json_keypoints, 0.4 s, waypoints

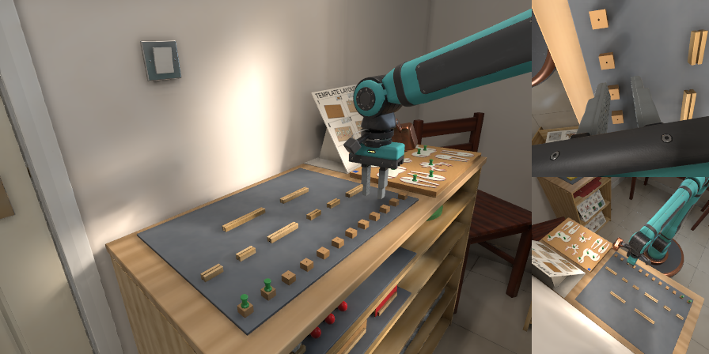R 528 41 67, 0 -1 -100, 94 35 0, 26. Base. Camera 47 574 377, 83 -43 -35, -48 -88 -6
{"arm": {"points": [527.4, 42.7, 187.4, 506.2, 33.1, 67.5, 549.2, 49.0, 67.4]}, "base": [0.0, 0.0, 0.000]}

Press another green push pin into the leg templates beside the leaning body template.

{"arm": {"points": [477.9, 206.3, 188.8, 456.4, 198.0, 68.8, 499.3, 213.9, 68.8]}, "base": [0.2, -0.1, 0.000]}
